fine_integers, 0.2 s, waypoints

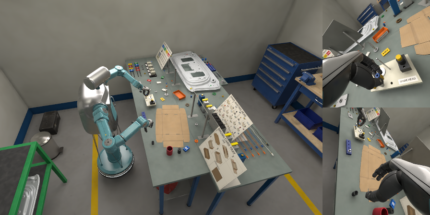R 411 -335 249, -1 0 -100, 70 71 -1, 45, tips 15 17 125, 24 76 125, 6 77 125. L 504 270 129, 0 0 -100, -93 -37 0, 9, tips 14 -35 124, 24 -58 126, 7 -59 124. Base. Camera 263 -1344 1466, 18 70 -69, 97 -25 0
41129,-33462,24879,-11843,-29038,98,4510,1526,1661,12464,2431,7629,12536,612,7712,12536,50415,27003,12913,-26042,17558,-24,922,1443,-3456,12434,2416,-5836,12584,675,-5920,12449,0,0,0

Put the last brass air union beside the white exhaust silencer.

41130,-33462,24880,-11842,-29039,101,4535,1554,1701,12462,2429,7636,12533,610,7719,12532,50469,27199,9913,-26054,17490,-42,0,1632,-3955,12331,2355,-5502,12468,672,-5835,12415,4,21,0
